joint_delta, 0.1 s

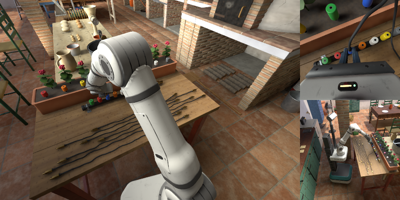R joints -29 33 101 -54 23 79, 665 250 888, 59 -4 -81, -7 -100 0, 13. Torso joints 413. Base. Camera 1 131 1447, 68 -16 -71, -23 -97 0

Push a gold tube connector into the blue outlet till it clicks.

R502515494509498497487 B500500500
